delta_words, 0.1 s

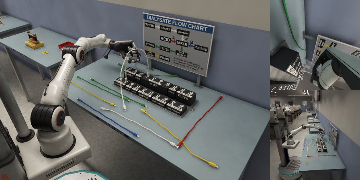R -22 690 1316, 52 35 -78, 83 -2 55, 0, tips 25 57 155, 26 74 157, 9 64 89, -14 62 79, -31 60 71. Base. Camera 836, -3 57 82, 100 5 0

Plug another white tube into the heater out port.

R down 1 away 1 tipaway 0 open 1t501509496i502491495m500501499r499500500l500500500 B500500500
